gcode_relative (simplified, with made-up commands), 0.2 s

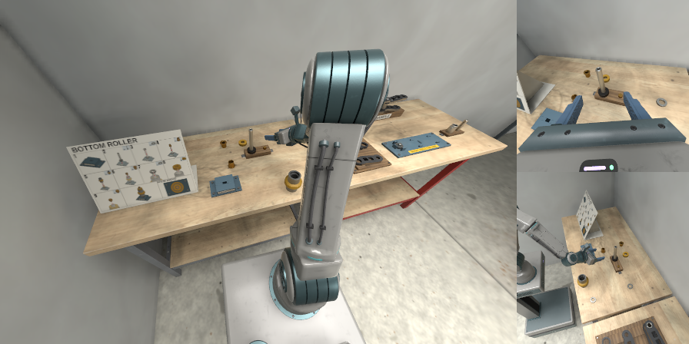R 598 -81 233, 78 38 -50, 41 -91 -6, 75. Base. Camera 0 132 699, 64 -15 -75, -23 -97 0

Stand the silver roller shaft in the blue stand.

G91 G1 X28.0 Y14.1 Z-37.1 A-2.5 B2.4 C3.8 S71.2
